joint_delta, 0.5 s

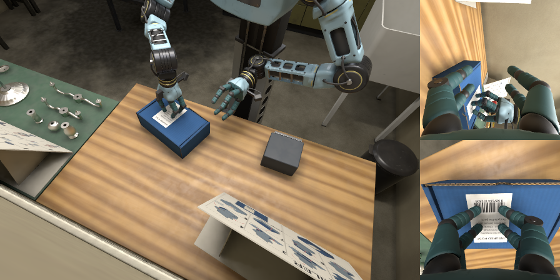R joints 36 13 -60 92 35 -97 -32, 424 -21 93, 5 0 -100, -2 100 0, 27, tips 18 -22 131, 19 22 131, -19 23 131, -19 -22 132. L joints -5 49 -74 126 -73 -77 -79, 341 147 158, 98 2 -21, 21 1 98, 57, tips 19 37 131, 19 -37 131, -19 -37 131, -19 37 131. Torso joints 791. Base. Camera 757 475 776, -40 -36 -84, -67 74 0

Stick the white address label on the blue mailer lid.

R533568551630578395519531t500484500i500516500m500515500r500484500 L499500499500499499500501i500500500m500500500r500501500
